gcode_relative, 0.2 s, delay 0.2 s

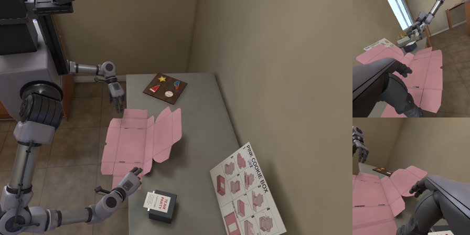R 290 -274 142, 24 46 -85, 76 46 46, 83, tips 15 -2 124, 25 96 126, 5 96 125, -11 40 66, -27 38 59. L 284 228 115, -10 -25 -96, -32 92 -21, 96, tips 15 12 123, 26 -105 124, 5 -106 125, -11 -40 66, -27 -38 60. Base. Camera 240 -835 1252, 25 60 -76, 95 -30 8

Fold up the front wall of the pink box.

T1 G91 G1 X1.3 Y18.1 Z-13.7 A-5.8 B0.7 C5.1 S63.5
T1 M100 (thumb) 0.0 7.0 0.0
T1 M100 (index) -1.0 -7.5 0.0
T1 M100 (middle) 0.0 -6.9 0.0
T2 G91 G1 X-11.5 Y-3.7 Z-5.5 A-2.2 B-0.2 C2.6 S83.0
T2 M100 (thumb) 0.0 -6.8 0.2
T2 M100 (index) -1.0 6.5 0.2
T2 M100 (middle) 0.0 7.7 0.0
